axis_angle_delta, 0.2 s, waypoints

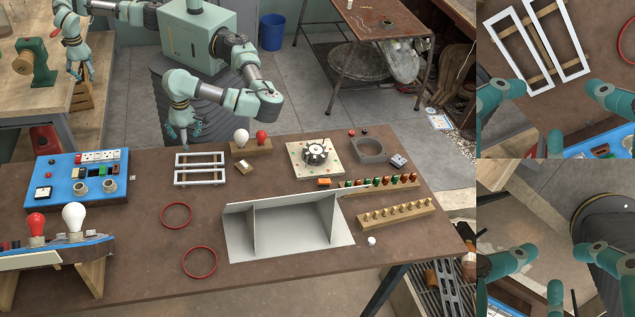R 389 -291 1003, -1 1 -100, -84 54 1, 41, tips 0 -29 147, 25 14 146, -25 14 146. L 412 271 992, 0 0 -100, 71 70 0, 66, tips 0 41 147, 36 -21 147, -36 -21 147. Base. Camera 1058 979 1903, -55 -41 -73, -60 80 1

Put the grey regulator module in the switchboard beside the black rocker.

right position: 0.1 -0.1 -0.1; rotation: 0.65 0.52 -0.55 0.1; gripper: 4.3; thumb: 0.0 -0.1 0.0; index: 0.0 0.0 0.0; middle: 0.0 0.0 0.0
left position: -2.2 2.2 1.1; rotation: 0.06 0.21 -0.98 3.2; gripper: 6.6; thumb: 0.0 0.1 0.0; index: 0.0 0.0 0.0; middle: 0.0 0.0 0.0
base: 0.0 0.0 0.0
